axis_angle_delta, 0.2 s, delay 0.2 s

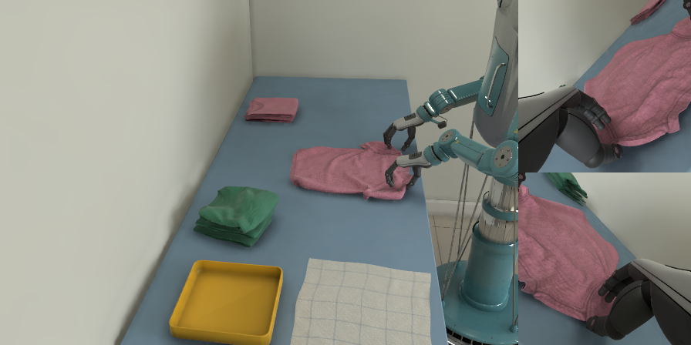R 370 -140 32, 20 2 -98, 98 10 20, 36, tips 15 21 124, 21 73 125, 4 72 125. L 370 117 32, 20 -2 -98, -97 10 -20, 37, tips 15 -21 124, 21 -73 125, 4 -72 126. Base. Camera 527 1619 966, 17 -84 -52, -98 -18 -4

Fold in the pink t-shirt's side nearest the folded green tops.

right position: -0.1 0.0 0.0; rotation: -0.07 1.00 0.03 1.7; gripper: 3.5; thumb: 0.0 0.1 0.0; index: 0.0 -0.1 0.0; middle: 0.0 0.1 0.0
left position: -0.1 0.1 0.0; rotation: 0.25 0.97 -0.01 1.5; gripper: 3.6; thumb: 0.0 -0.1 0.0; index: 0.0 0.0 0.0; middle: 0.0 0.0 0.0
